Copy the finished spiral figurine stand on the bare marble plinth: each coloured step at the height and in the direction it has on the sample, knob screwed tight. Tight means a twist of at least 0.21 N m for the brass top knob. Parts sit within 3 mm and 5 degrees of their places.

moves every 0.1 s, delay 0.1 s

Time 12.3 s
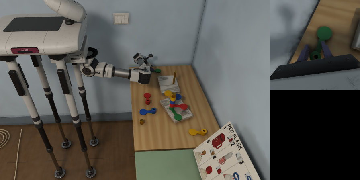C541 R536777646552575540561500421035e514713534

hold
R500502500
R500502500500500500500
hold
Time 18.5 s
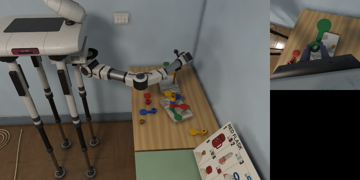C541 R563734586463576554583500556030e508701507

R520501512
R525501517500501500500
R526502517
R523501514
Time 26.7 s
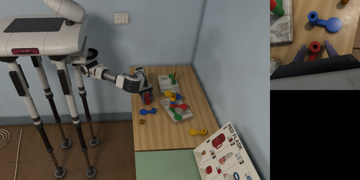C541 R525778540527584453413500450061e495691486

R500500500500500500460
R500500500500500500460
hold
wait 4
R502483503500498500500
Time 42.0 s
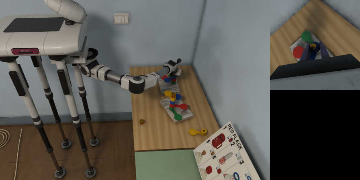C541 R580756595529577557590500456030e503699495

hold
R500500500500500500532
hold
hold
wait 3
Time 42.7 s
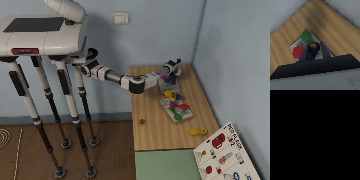C541 R580756595529577557590500456050e503699495

hold
hold
R496495493
R491485482
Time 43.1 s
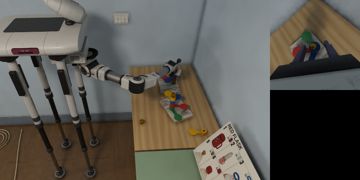C541 R580756595529577557590500456062e503699495

R490474471500503500500
R494467465500507500500
R502467459500513500500
R511471453500520500500
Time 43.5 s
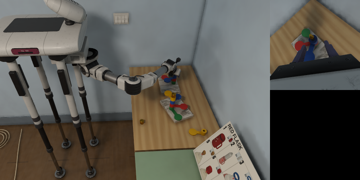C541 R577747585531577556587500451062e496693487

R517478448501524499500
R519487445501525499500
R519494442500525499500
R519497441500525499500
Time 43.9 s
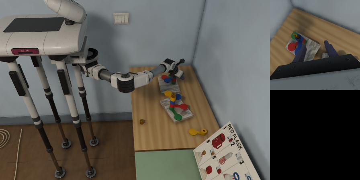C541 R584737561550576542564500424062e485681477

R519498441500524499500
R519499441500524499500
R518500441500524499500e492485499
R518500441499524499500e495487501
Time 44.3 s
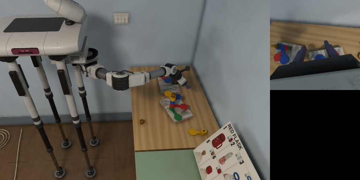C541 R592736536562575523534500406062e480675475

R517500441499525499500
R517502441500525499500
R516507441500525499500
R516513442499526499500
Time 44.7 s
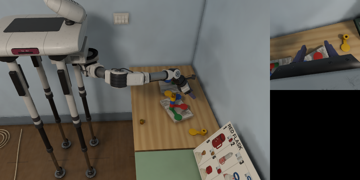C541 R599737511566575500499500400062e480674475

R515520445499526499500
R513526448499526499500
R511531452499525499500
R510534458499523499500
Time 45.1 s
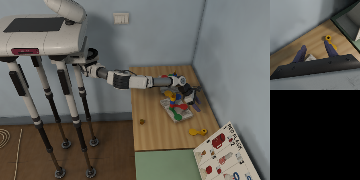C541 R604745491563574478467500406062e484678477

R508532467499520499500
R505526476499515500500
R503516486500509500500
R501507494
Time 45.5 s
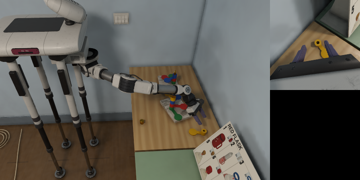C541 R608757476555574461442500419062e491687482

hold
hold
hold
hold
R507513495
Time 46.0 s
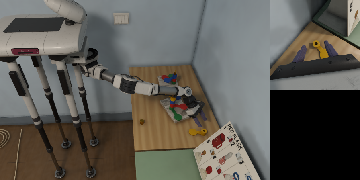C541 R608759474553574459439500421062e492689482

R514526490
R514534490
R510531493
R504526496
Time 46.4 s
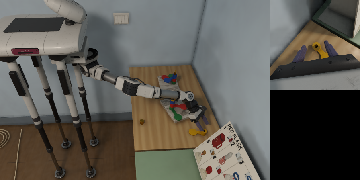C541 R612768471553574459439500421062e495696485

R502521499
R500512500
R500504500
hold
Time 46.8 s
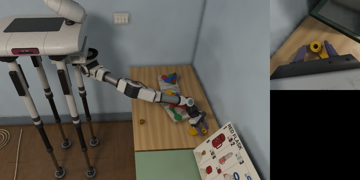C541 R613777470553574459439500421062e497702487

R500500500500500500460
R500500500500500500460
R500500500500500500460
R500500500500500500460
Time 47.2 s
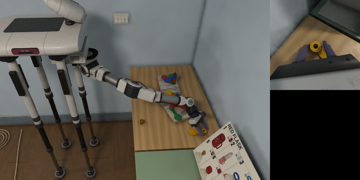C541 R613777470553574459439500421046e497702487

R500500500500500500461
hold
hold
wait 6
R499485504500498500500
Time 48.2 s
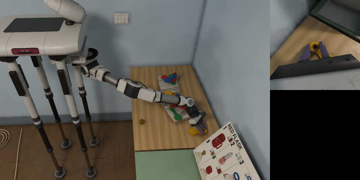C541 R613777470553574459439500421030e497702487

R498471510500495500500e493476492
R495462522500488500500
R492464535500481501500
R490464541500477501500
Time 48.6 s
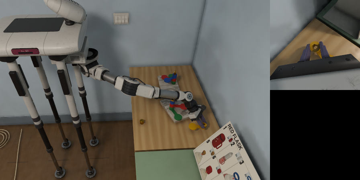C541 R612765477558574465449500414030e494694484

R490464543500476500500
R489465544501477500500
R489466545501477501500
R489468547501476501500
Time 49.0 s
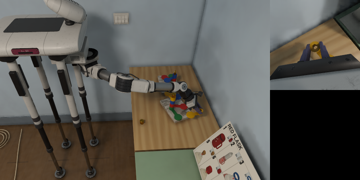C541 R607750495566574486480500402030e486683478

R488471549501475501500
R486475551500475500500
R485479553500475500500
R485483555501474501500
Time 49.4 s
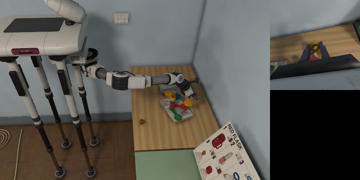C541 R602738515567574509515499401030e481677475

R484488556501474501500
R483493557501475500500
R483497557501476500500
R483499557501476501500
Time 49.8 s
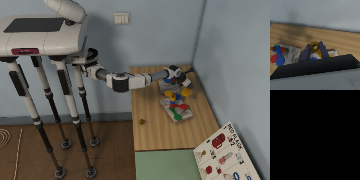C541 R595733538559574533549500413030e481680475

R482500556500477501500
R481500555500477500500
R481500554500477500500
R483500551501479500500
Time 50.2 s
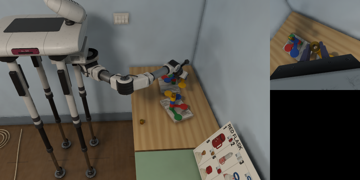C541 R587733562545574550575499434030e487686478

R485500544501481501500
R489500533500486500500
R492500522500491500500
R496499511500495500500
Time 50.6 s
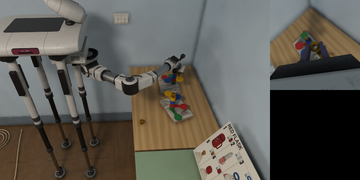C541 R581734578532574559588500453030e494691484

hold
hold
hold
R499501510
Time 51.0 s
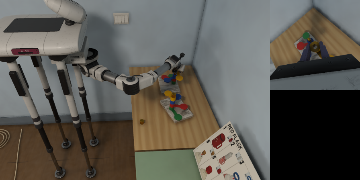C541 R581733580530574560590500456030e495692485

R499502522
R499502528
R499501527
R499502522500501500500
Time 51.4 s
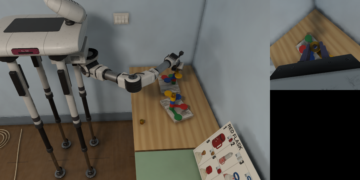C541 R580734590530574560590500456030e499691491

R499504517
R500508509
R500511503
R500513500
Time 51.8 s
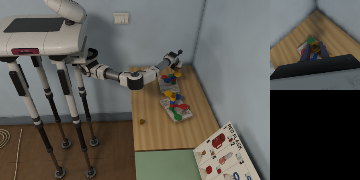C541 R580737595530574560589500455030e501691493

R500513500
R500513500
R500513500
R500514500
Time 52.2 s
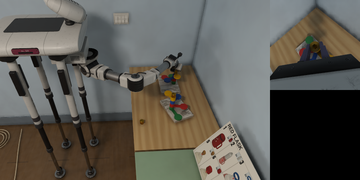C541 R580742595530574560589500455030e501693493

R500515500
R500513500
R500509500
R500505500
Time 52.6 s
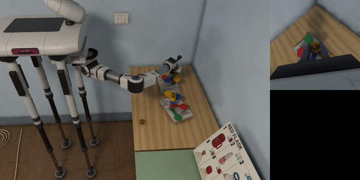C541 R580747595530574561589500455030e501696493

hold
hold
R501501500500500500500
hold
hold
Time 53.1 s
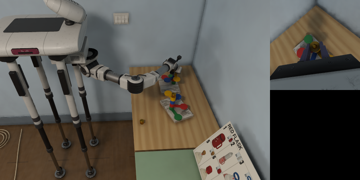C541 R580747595531573561589500455030e501697493

hold
R500500500
hold
hold
hold
R500500500500500500528
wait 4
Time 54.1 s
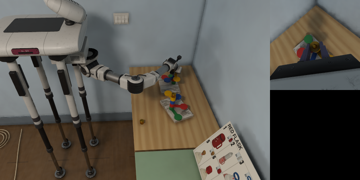C541 R580747595531573561589500455035e501697493

hold
R500497499
R497487494499500501500
R492476486
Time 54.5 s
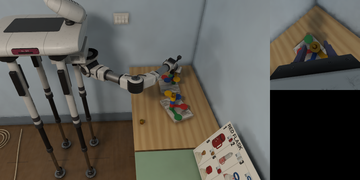C541 R580747595531573561589500455058e501696493

R485471476498498501500
R479475468496496502500
R473489460493495503500
R469501455491493504500
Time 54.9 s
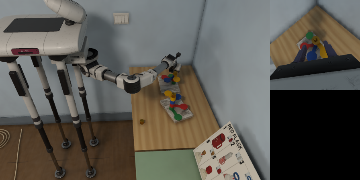C541 R574736585528576559590500457058e495690486

R467507452491492505500
R466508452491492505500
R466508451490492504500
R466507451490492504500
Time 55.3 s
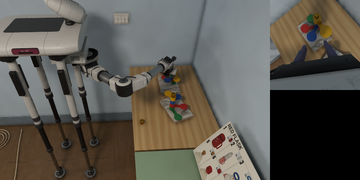C541 R561738566518584551594500466058e484688475

R466507451490492504500
R467507451490492503500
R467507451489492503500
R467507451489492503500
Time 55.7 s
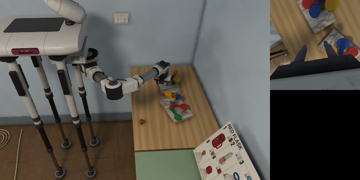C541 R547741546510591540597499477058e471685466

R466508451489492503500
R467509451490492503500
R468512451490492502500
R468515452489492502500
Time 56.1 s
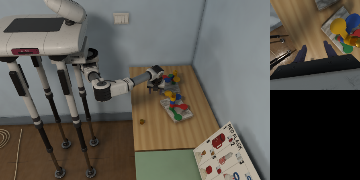C541 R533744526504596526599500488058e457681460

R469519453489492501500
R470521455489492501500
R472523457490493501500
R475524462491494501500
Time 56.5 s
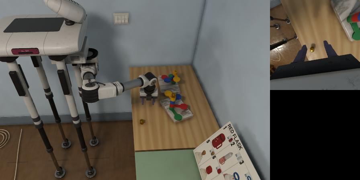C541 R521751506501599511600500499058e442680456

R481520471493495500500
R488514480495496500500
R494507489497498500500
R498503496
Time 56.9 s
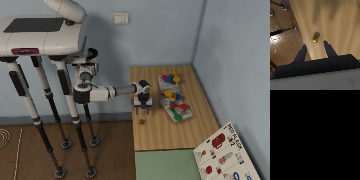C541 R513760493500600501600500507058e433681454

hold
hold
R501514500
R502528500
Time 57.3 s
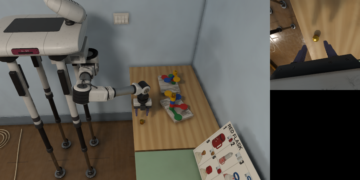C541 R512761492500600500600500508058e433681454

R502534500
R501531500
R500526500
R500519500
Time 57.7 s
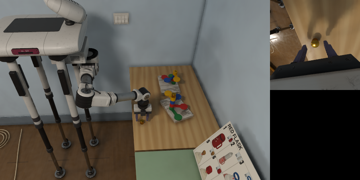C541 R513774492500600500600500507058e435687453

R500510500
R500504500
hold
R500500500500500500460
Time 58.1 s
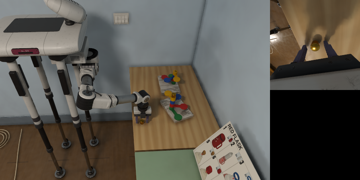C541 R513778492500600500600500507058e436690453

R500499500500500500460
R500499500500500500460
R500500500
R500500500500500500460
R500500500500500500468
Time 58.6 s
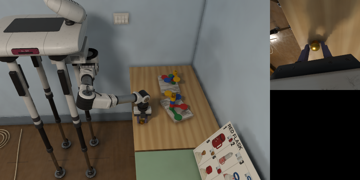C541 R513778492500600500600500507032e436690453

hold
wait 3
R503485504500499500500
R506471509500496500500
R514464519500491500500
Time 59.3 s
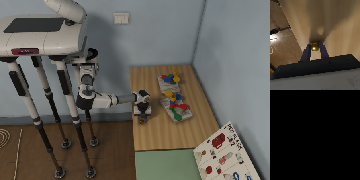C541 R513776492500600500600500508028e436689453

R521465528500487500500
R526466534500485500500
R527467535500485500500
R526467534500484500500
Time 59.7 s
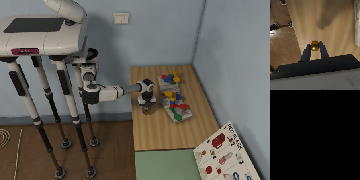C541 R522760505500600500596500527028e450681458

R526467534500484500500
R527469536500484500500
R528471537500484500500
R529474539500484500500
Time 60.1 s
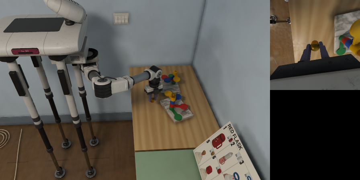C541 R532748518500600500589500546028e461677463

R530477540500484500500
R530482541500484500500
R531486542501484500500
R532490543501484500500
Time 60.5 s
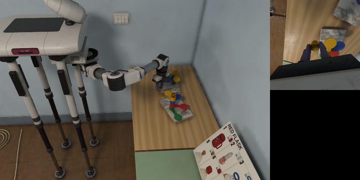C541 R545738537500600499574501568028e482675477

R533494543500484500500
R532498543500484499500
R532499544500484499500
R532500544500484500500
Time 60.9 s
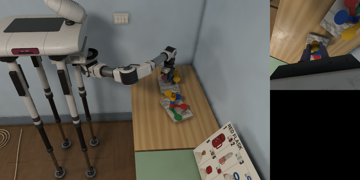C541 R559735555500600500556500583028e497677493

R533500544500485500500
R533500543501485499500
R532500542501485499500
R529500539500486499500
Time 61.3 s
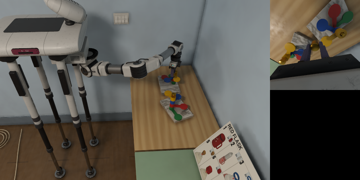C541 R571735571499600500538500592028e506680508

R526499534500488499500
R519499525500491499500
R513500516500494500500
R507500507500497500500
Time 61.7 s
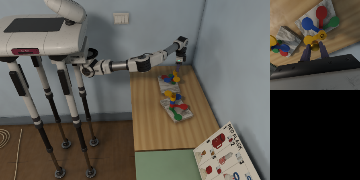C541 R581735586500600500521500598028e512683528

R503500502
R500499500500500499500
R500499500
hold
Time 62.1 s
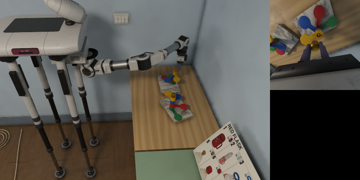C541 R583736588500600500519500598028e513683531

R499500501
R497501503
R497501505
R497501505
